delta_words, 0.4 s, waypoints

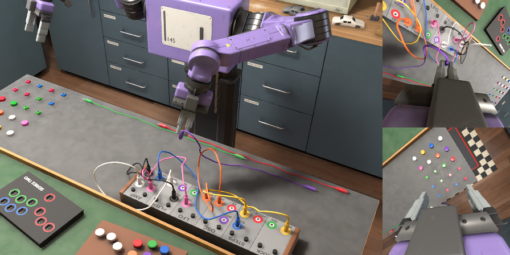R -552 726 1461, -34 90 -26, -60 0 80, 94. L -24 766 964, -27 94 -20, -96 -24 16, 10. Base. Camera 972, 0 62 79, 100 0 0

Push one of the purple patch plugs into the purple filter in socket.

R right 0 L right 4 down 85 near 49 tipnear 18 cw 13 tipright 5 close 10 B500500500
